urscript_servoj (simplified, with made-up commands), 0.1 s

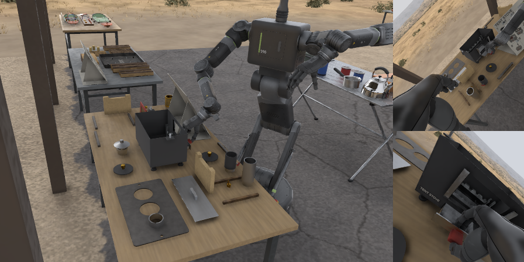R joints 49 19 -79 67 6 -70 97, 571 -160 56, 14 -7 -99, 85 -50 16, 26, tips 15 27 124, 24 69 125, 7 69 125, -10 43 56, -22 42 51. L joints -36 113 39 99 125 -55 -28, 455 339 444, 0 0 -100, -70 71 0, 96, tips 15 12 123, 21 -106 124, 4 -106 125, -13 -107 122, -28 -104 102. Torso joints 381. Base. Camera 1768 763 883, -72 -53 -45, -61 79 4
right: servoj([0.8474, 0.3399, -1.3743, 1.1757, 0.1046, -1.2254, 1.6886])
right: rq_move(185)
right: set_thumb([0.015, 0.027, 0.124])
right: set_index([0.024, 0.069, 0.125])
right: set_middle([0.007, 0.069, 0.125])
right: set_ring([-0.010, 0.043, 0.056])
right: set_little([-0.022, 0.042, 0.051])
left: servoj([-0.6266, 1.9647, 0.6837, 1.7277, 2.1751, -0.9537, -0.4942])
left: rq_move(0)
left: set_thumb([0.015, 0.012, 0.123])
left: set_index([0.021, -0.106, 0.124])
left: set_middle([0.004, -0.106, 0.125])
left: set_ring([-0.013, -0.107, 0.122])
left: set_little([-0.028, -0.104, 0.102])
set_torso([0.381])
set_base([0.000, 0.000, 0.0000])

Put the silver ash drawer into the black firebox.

right: servoj([0.8486, 0.3399, -1.3730, 1.1767, 0.1063, -1.2277, 1.6854])
right: rq_move(225)
right: set_thumb([0.016, 0.041, 0.120])
right: set_index([0.023, 0.060, 0.123])
right: set_middle([0.006, 0.059, 0.121])
right: set_ring([-0.010, 0.042, 0.056])
right: set_little([-0.021, 0.041, 0.052])
